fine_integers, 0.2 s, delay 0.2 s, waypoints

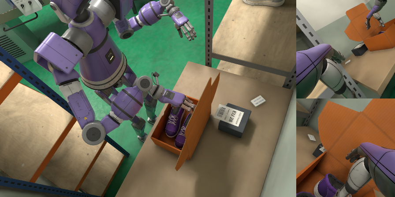R 457 -66 150, 35 -3 -94, 93 11 34, 96, tips 15 -9 124, 21 103 125, 4 103 126, -12 101 122. L 277 340 136, 45 -27 -85, -72 45 -53, 96, tips 15 12 123, 21 -106 124, 4 -106 125, -12 -107 122. Base. Camera 712 -428 1063, -41 32 -85, 85 48 -23
45688,-6638,15032,19043,21081,3036,9600,1472,-883,12381,2104,10312,12479,370,10297,12556,-1243,10147,12156,27750,33979,13570,-13581,24325,-6924,9600,1510,1216,12303,2106,-10571,12422,401,-10624,12529,-1250,-10685,12156,0,0,0

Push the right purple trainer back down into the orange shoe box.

45699,-4647,14239,18530,21066,4483,9600,1479,-1213,12319,2097,10532,12435,376,10652,12579,-1243,10615,12155,27751,33981,13550,-13596,24345,-6899,9600,1511,1203,12308,2108,-10568,12423,402,-10622,12529,-1249,-10690,12154,-8,1,1
